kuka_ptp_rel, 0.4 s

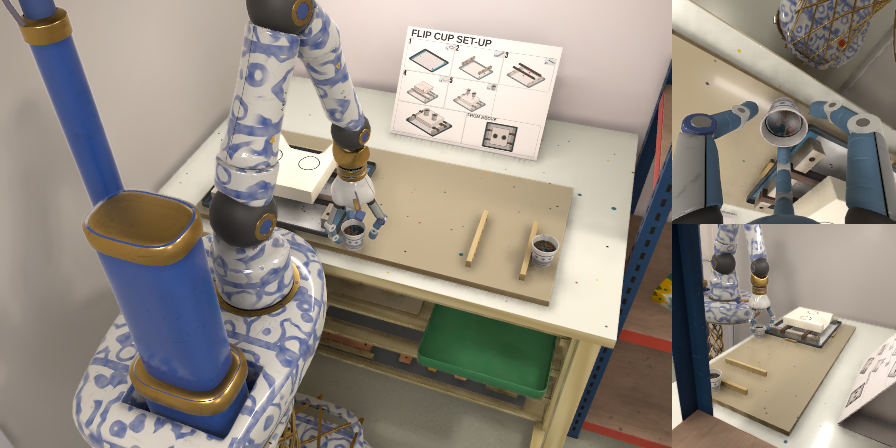R joints 19 17 -2 144 2 19 -111, 318 -94 67, 0 0 -100, 2 100 0, 66, tips 0 -41 147, 35 20 146, -36 20 146. Torso joints 540. Base. Camera -614 -458 995, 68 29 -67, 36 -93 -4

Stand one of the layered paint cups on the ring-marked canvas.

PTP_REL {A1 0.08, A2 1.14, A3 0.11, A4 -0.02, A5 0.04, A6 -1.05, A7 -0.02}
GRIP(65.1)
SET_thumb({thumb_x 0.0, thumb_y 1.4, thumb_z 0.0})
SET_index({index_x -1.1, index_y -0.5, index_z 0.0})
SET_middle({middle_x 1.1, middle_y -0.5, middle_z 0.0})
